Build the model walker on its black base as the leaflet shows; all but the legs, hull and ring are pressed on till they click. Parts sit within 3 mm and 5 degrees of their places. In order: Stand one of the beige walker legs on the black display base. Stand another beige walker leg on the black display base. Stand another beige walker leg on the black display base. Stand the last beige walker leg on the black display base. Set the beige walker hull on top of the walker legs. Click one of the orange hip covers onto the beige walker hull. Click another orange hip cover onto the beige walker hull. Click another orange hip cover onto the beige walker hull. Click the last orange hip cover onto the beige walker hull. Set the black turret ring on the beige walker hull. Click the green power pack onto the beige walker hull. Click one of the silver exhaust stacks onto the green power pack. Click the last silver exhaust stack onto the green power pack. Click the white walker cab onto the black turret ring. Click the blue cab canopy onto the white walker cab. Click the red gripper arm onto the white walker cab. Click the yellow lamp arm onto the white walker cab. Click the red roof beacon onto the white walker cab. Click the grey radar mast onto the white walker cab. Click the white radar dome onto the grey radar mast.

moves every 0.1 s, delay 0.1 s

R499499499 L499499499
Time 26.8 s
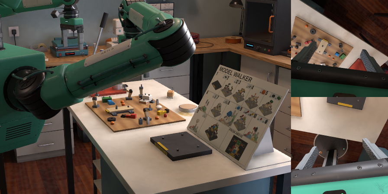C517 R490582596500600500568500427110e514541508 L420577702500600500432500573110e328537709

R500499493500501500500
R502499483500503500500
R504499469500506500500
R506499458500508500500
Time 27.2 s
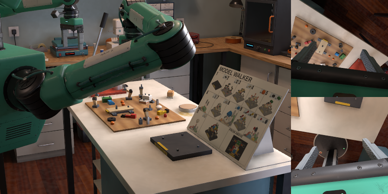C517 R491582590500600500565500424110e514544501 L420577702500600500432500573110e328536709

R506499457500508500500
R505500466500506500500e492513468
R503500480500504500500e494507482
R500499492
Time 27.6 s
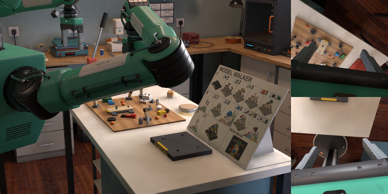C517 R494582575500600501557501418110e511550487 L420577702500600500432500573110e328537709

hold
hold
hold
L499499499
hold
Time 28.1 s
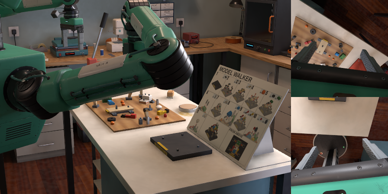C517 R494582575500600501557500418110e511551487 L420577702500600500432500573110e328537709

R499498499
hold
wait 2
B500500496
B502501486
